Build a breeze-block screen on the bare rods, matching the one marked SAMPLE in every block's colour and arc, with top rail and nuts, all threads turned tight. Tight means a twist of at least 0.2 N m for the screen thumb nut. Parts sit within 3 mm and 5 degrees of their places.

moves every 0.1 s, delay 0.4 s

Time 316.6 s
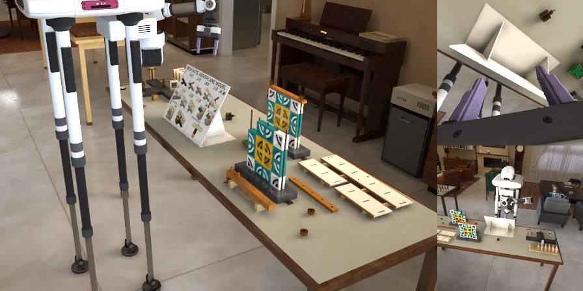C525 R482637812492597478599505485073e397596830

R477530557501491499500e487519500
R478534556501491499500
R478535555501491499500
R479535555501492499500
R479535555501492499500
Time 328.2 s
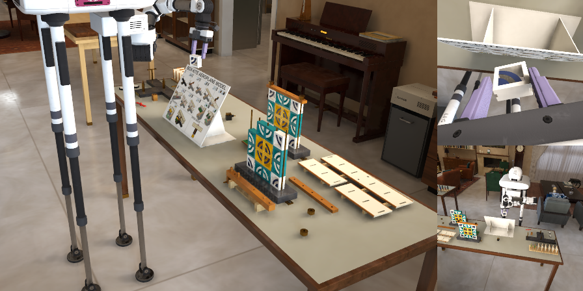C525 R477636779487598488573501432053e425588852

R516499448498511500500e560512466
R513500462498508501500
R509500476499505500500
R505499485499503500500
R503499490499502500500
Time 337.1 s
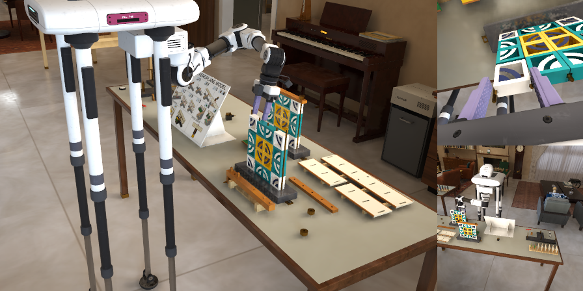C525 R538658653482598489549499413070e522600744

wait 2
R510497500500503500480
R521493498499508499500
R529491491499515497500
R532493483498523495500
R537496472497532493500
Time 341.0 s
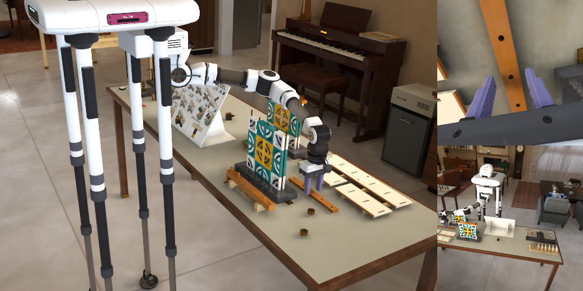C525 R587719611500600500412500453044e549637689

R500500500500501500460
R500500500500500500460
hold
R500500500500500500460
hold
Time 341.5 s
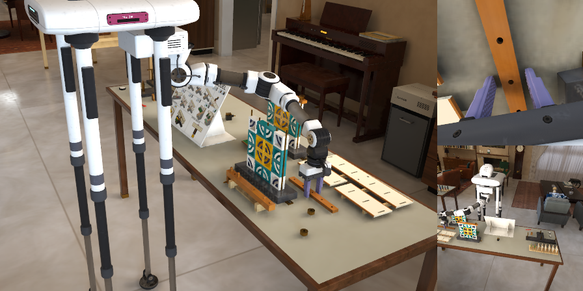C525 R587719611500600500411500454044e549637689

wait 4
R500488500
R500475500
R500464500
R499462500
R499460500
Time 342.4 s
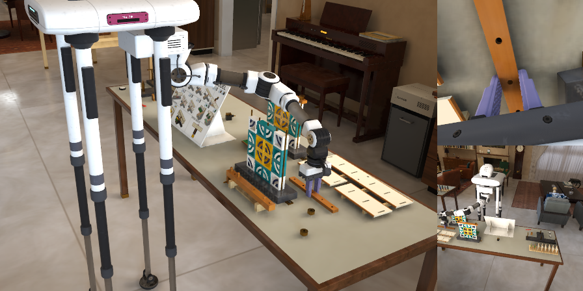C525 R587719611500600500411500454025e549636689

R499457499
R499449500
R499441500e499474505
R499434500
R499432500500499501500
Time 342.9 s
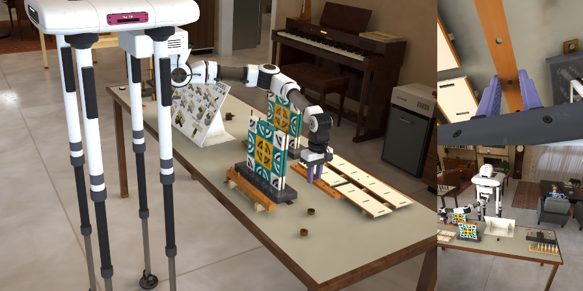C525 R587701611501600500411501454025e549626692

R497430501
R492432504
R481439512
R468449521
R456466530500499501500
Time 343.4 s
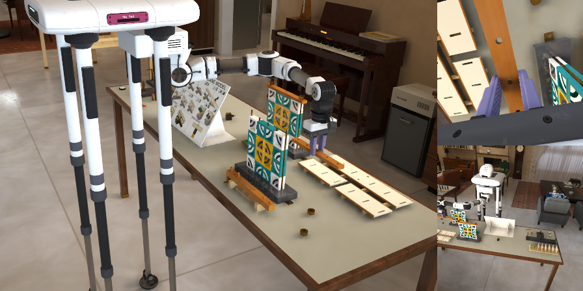C525 R587670612500600500412500453025e549611693

R449483535
R449496534501499501500
R454502531501499501500e487501537
R463505525
R472507519
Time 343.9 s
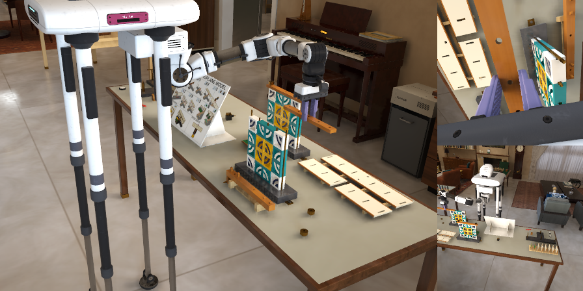C525 R573644621501600500412500452025e543598708

R480511513
R486514509
R492511505
hold
hold
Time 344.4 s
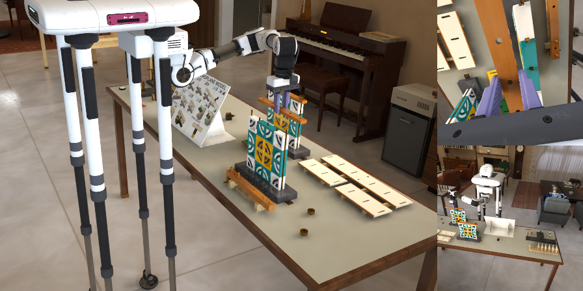C525 R553646635500600500413501451025e538599722

hold
R493503496
R486505492500499500500
R485507491
R489507493
R494506497
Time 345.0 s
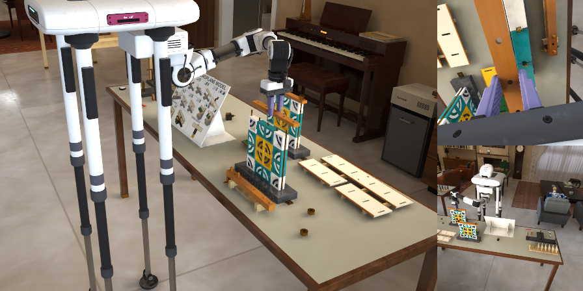C525 R550649636500600501413500451025e537600724

R497505499
R500504500
R500504500
R500504500
R500505500
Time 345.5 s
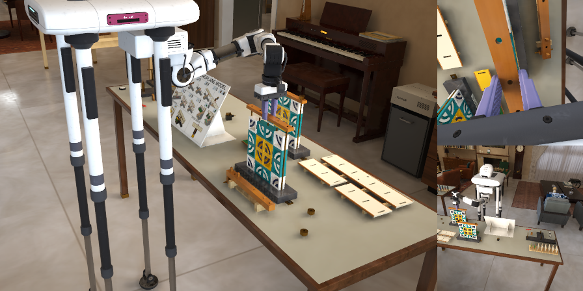C525 R545652633500600501413500451025e538601722

R500505500
R500505500
hold
R500502500
hold
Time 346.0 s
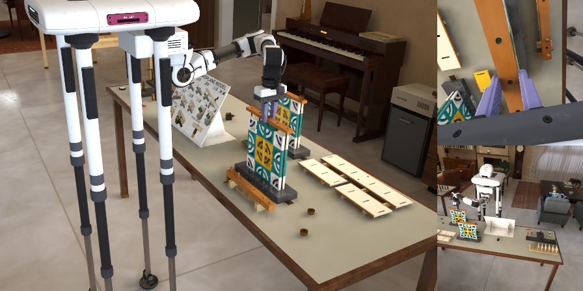C525 R545654633500600500413500451025e539602722

hold
R499503501
R498504501
R499505500
R501505499
R500505500
R500505502
R501506501
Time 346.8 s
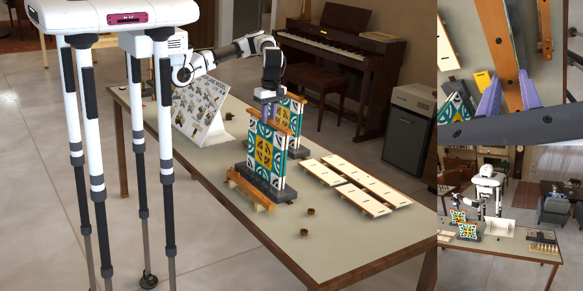C525 R545655633500600500413500451025e539602722

R502506500
R502507500
R501508500
R500510501
R500512501
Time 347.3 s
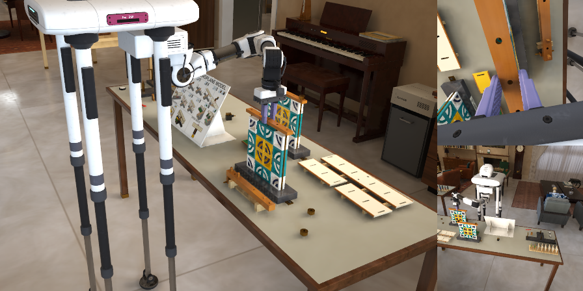C525 R545655633500600500413500451025e539602722

hold
hold
hold
hold
R500500500500500500519
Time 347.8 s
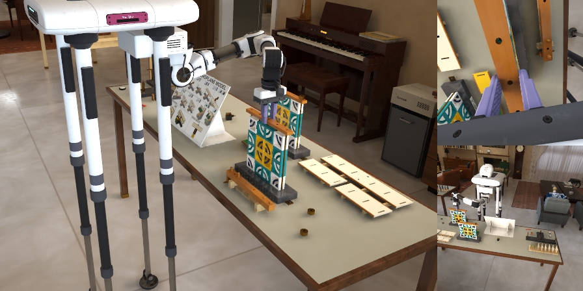C525 R545657633500600500413500451025e539603722

hold
hold
hold
hold
hold
hold
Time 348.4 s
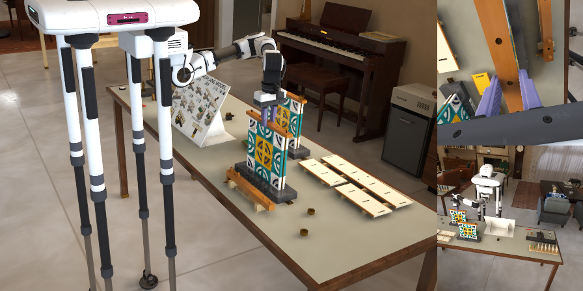C525 R545658633499600500413500451025e539603722

hold
R500492500500500500504
R500484500
R500476499
R500474499
R500476499
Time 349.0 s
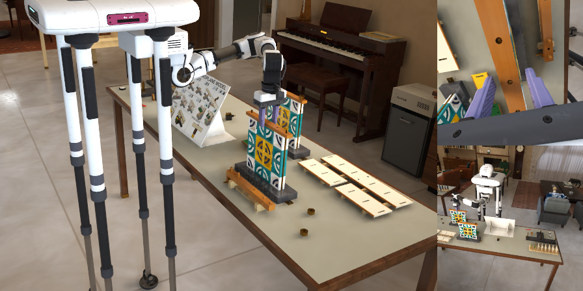C525 R545658633499600500413500451048e539603722

R499482500
R499490501
R500496500
hold
hold
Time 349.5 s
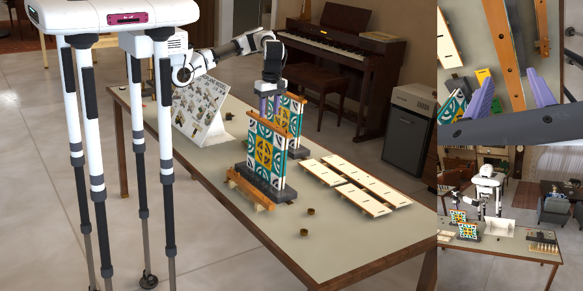C525 R545647633500600500413500451048e538597721

hold
B500499500
B499497500
B497494500
B495491500
B494488500
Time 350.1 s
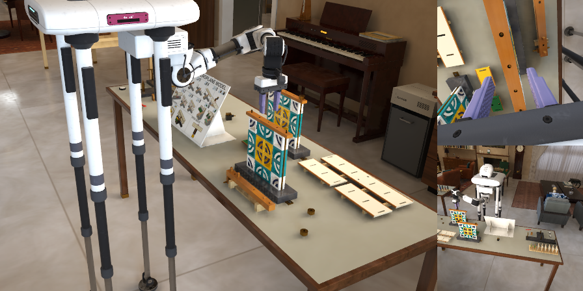C525 R545645633499600500413500451048e538597721

B492485500
B491481500
B489478500
B488475500
B486473499
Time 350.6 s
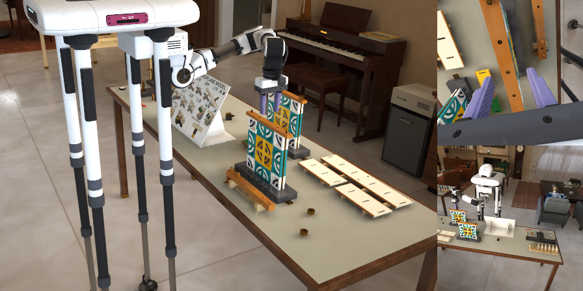C525 R545645628499600500413500451048e538597716

B485471499
B484468500
B483465500
B481463500
B480461499
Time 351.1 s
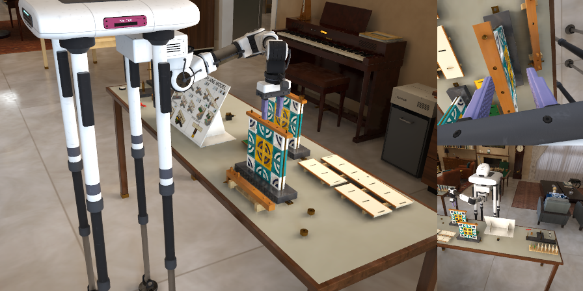C525 R546645615499600500413500451048e539597701

B479459500
B479458500
B478456500
B477455499
B477453499
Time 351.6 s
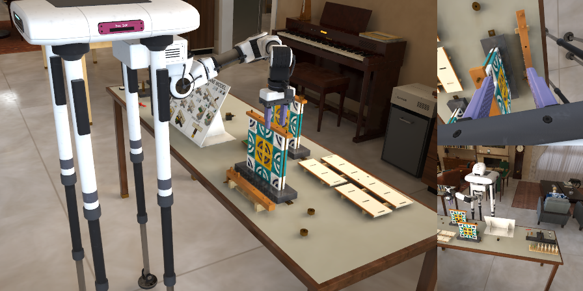C525 R546645592500600500413500451048e539597680

B476453499
B476452500
B475451500
B476451500
B475451499
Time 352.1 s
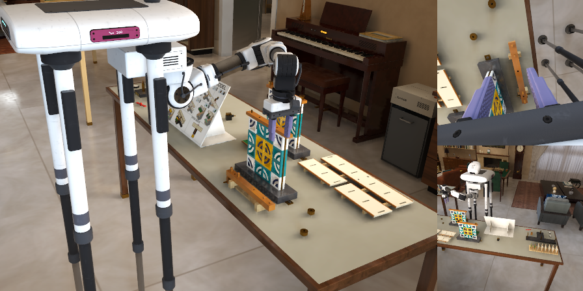C525 R547645568500600500413500451048e541597654

B476451499
B475451499
B476452500
B476453500
B477454500
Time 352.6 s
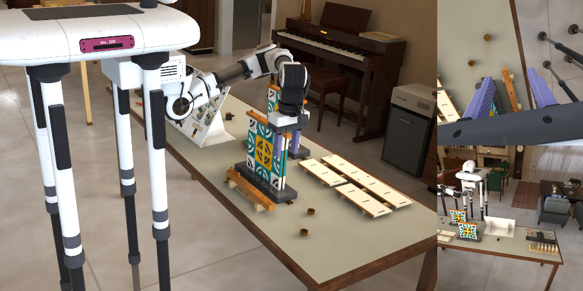C525 R549645541499600500413500451048e542597626

B477455499
B478456499
B479458500
B480459500
B481461500
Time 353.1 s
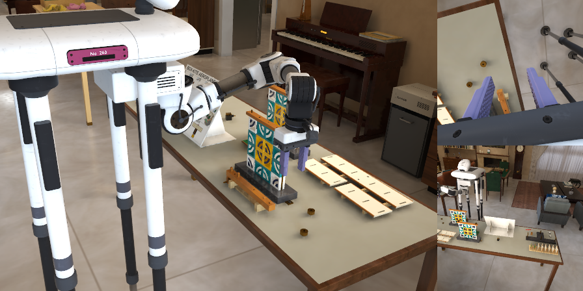C525 R550645514499600500413500452048e543597599

B482464499
B483466500
B484468500
B485471500
B486474499
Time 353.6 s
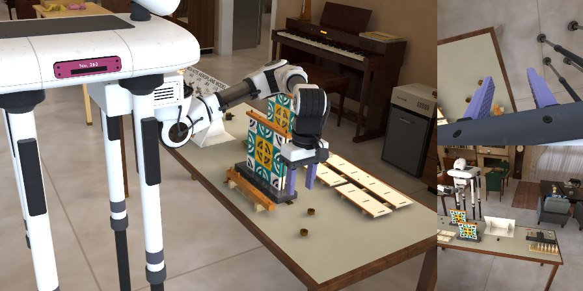C525 R551645488499600501412500452048e544597577

B488477500
B490479500
B491482500
B493485499
B494488500
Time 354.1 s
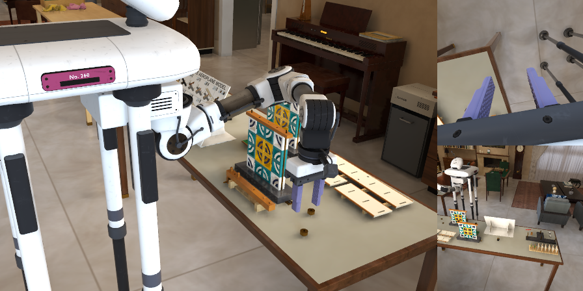C525 R551645473499600500412500452048e545597560

B496492500
B497495500
hold
hold
hold
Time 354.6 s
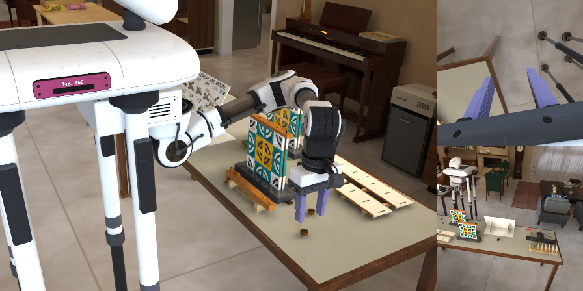C525 R551645464499600501412500452048e545597552

R501502505500496500500
R503505511500492500500
R505508517500487500500
R506511523500482500500
R509516536500473500500
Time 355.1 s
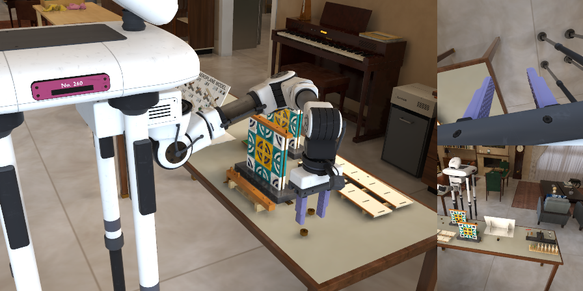C525 R551645464499600500413500450048e545597552

R512521548500463499500
R514525556501457499500
R515526559501454499500e465507544
R516527560501453500500
R516527561500453499500
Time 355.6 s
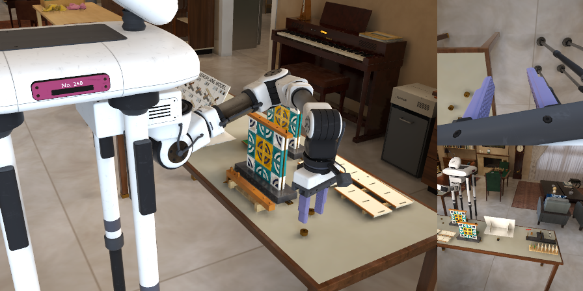C525 R555651476499600500433499425048e537598566

R515527561501454499500
R514527561501454499500
R515527560501453499500
R516527561500453499500e469511521
R515526561500453499500e471511518
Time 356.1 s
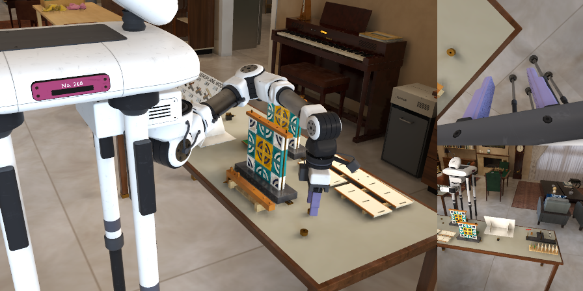C525 R562664505500600500508500400048e518601586

R515527561501454499500e476512514
R515527560501454500500
R515526559501454500500
R514525557501456499500
R513523552501460499500
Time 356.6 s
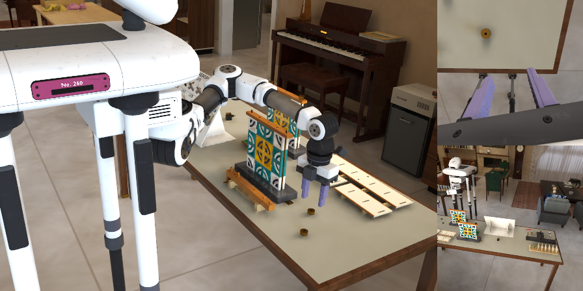C525 R570678536500600499579500438048e503606596

R511519542501467499500
R509516532501474499500
R506515526501480499500
R506514524500482500500
R505516523500483500500
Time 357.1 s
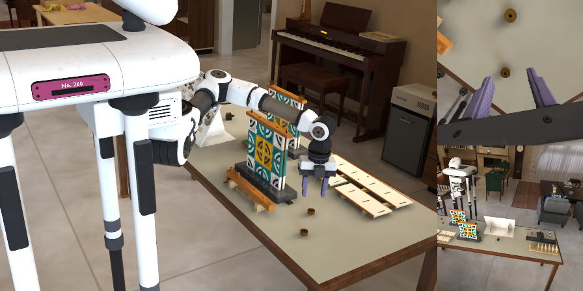C525 R578691566499600500599501514048e497612599

R505519520500484500500
R504520514501489499500
R502520508501494499500
R501513503500497500500
R500505501500499500500
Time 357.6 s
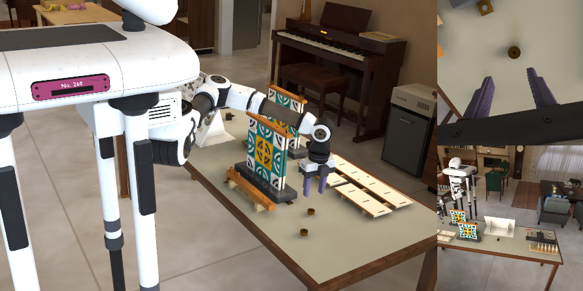C525 R580699577499600499590501543048e497617600

hold
hold
hold
R500510499500500500494
R500520498
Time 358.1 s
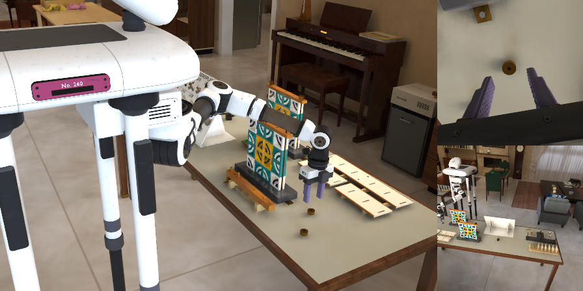C525 R581705580500600500586500551048e498620600

R499525498
R500522499
R500519500
R500516499
R500510500
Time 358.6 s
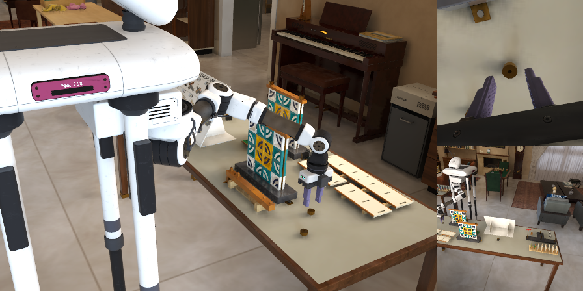C525 R581711579500600500586500551042e499623600

hold
hold
hold
R500500500500500500460
R500500500500500500460
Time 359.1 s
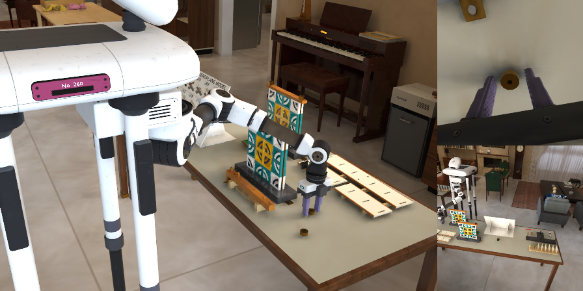C525 R581718579500600500586500551042e500626599

R500500500500500500460
hold
R500500500500500500460
hold
hold
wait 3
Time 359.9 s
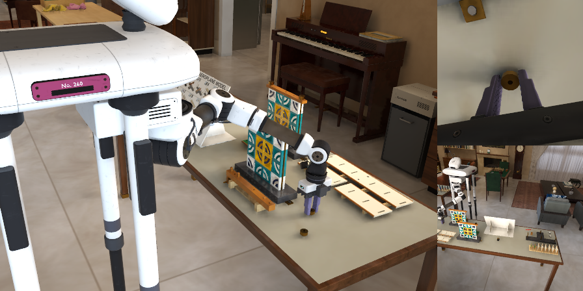C525 R581718579500600500586500551025e500626599

R500488500
R499476500
R499467501500499500500
R498464501e494483502
R498462503500498500500e493483502
R497461503500498500500
R497455504500497500500
R496448505499497501500
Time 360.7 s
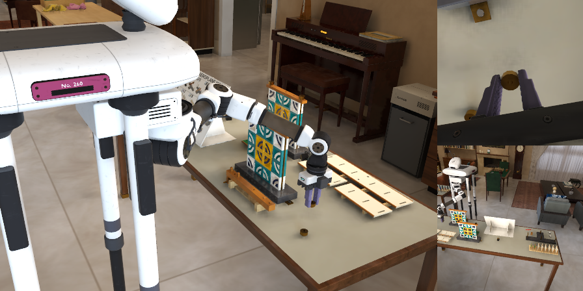C525 R581707579500600500586500552025e497620600

R495440507499496500500
R494437507500496500500
R493435508500496500500
R493435509500495500500
R490438514500492500500
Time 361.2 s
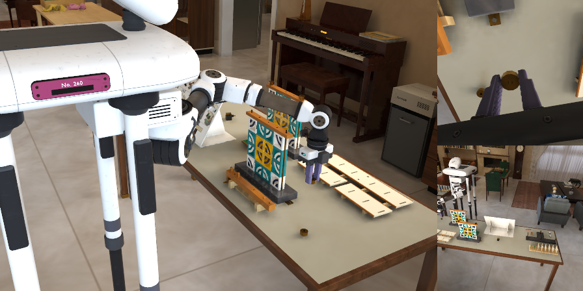C525 R579679583500600500582500557025e492608601

R485443520500489500500e483476496
R477458531499484501500
R472475539499480501500
R473492538500480500500
R479502531501484500500
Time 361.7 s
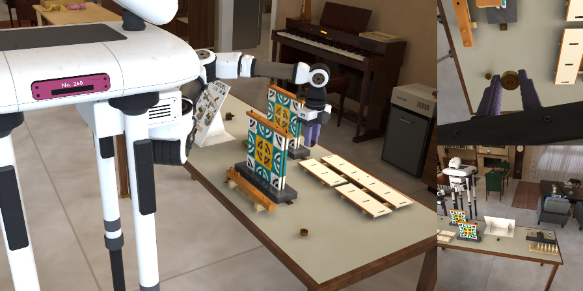C525 R574651589500600501576499566025e484592598

R486511520501490500500
R492514513500494500500
R496511506500497500500
R498505502
hold
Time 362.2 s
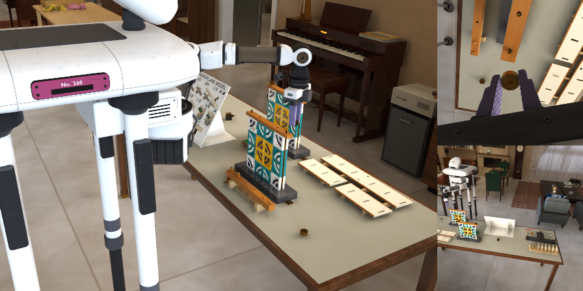C525 R563646605500600500554500584025e473590599

hold
hold
R496501502
R492503504
R492504505
R496505503
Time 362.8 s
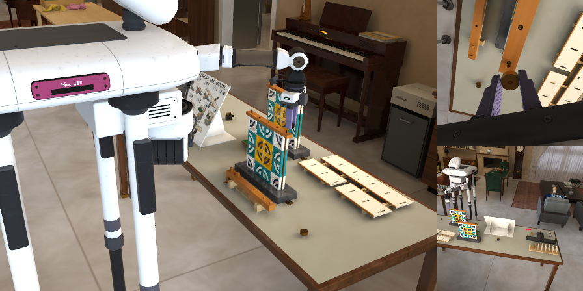C525 R561649606500600500552500586025e472591599

R499504501
R500504500
R500504500
R500504500
R500506500
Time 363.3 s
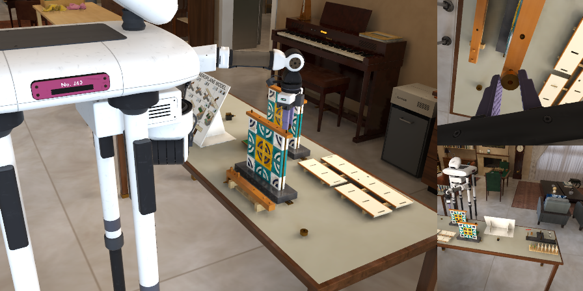C525 R559651608500600500552500586025e469592600

R500508500
hold
hold
hold
R499507501
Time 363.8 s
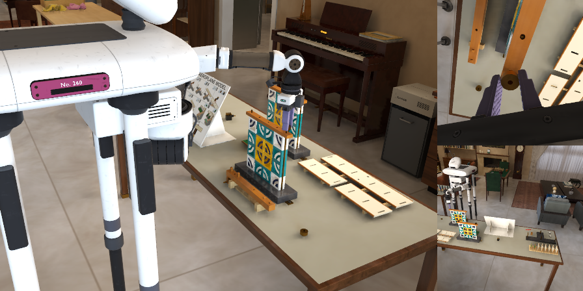C525 R559651608501600501552499586025e469592600

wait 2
R500504500
R500502500
R499501501
R497501503
R498501502
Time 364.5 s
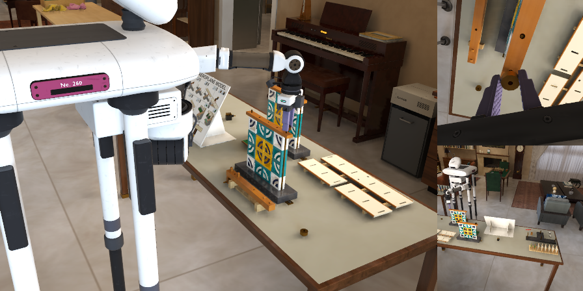C525 R559652608501600500552499586025e469592600

R500501500
R500500500
R499500500
hold
R501500499
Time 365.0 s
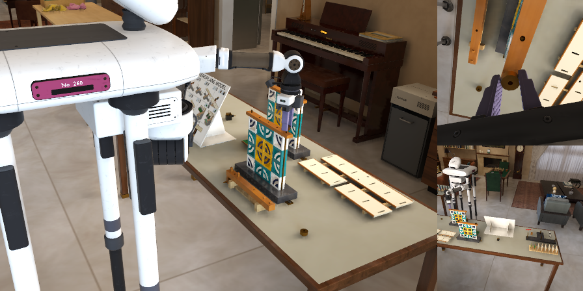C525 R559652608500600500552500586025e469592600

hold
R500500500
R499502501
R499503501
R500503500
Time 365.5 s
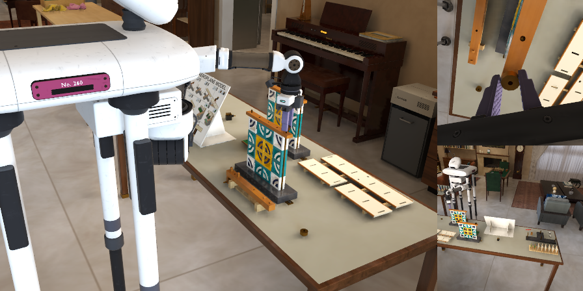C525 R559652608500600500552500586025e469592600

hold
hold
hold
R500502500
R500504500500504500500
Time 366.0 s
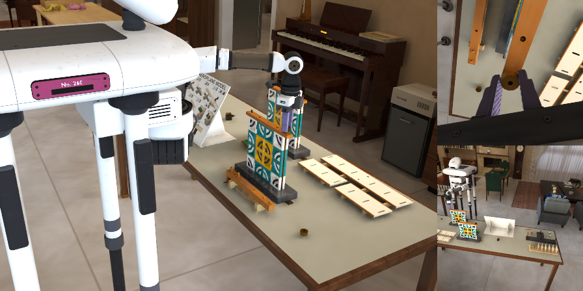C525 R559653608500600500552500586025e469592600

R500503500500521501500
R500502500499541501500
R500502500499553500500
R500502500499556500500
R500502500499556500500
R500502499499556501500e501515504
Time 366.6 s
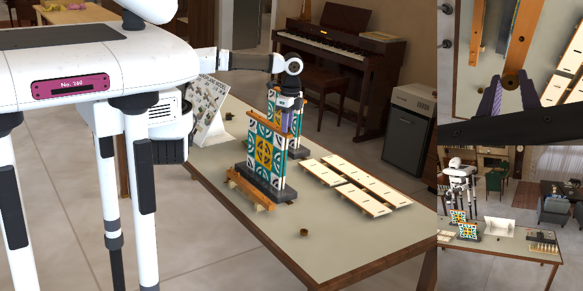C525 R559654608500600500566500575025e469594601

R499502499499556501500
R499502499499557501500
R499502499499557501500
R499502499499556501500
R499502499499556501500
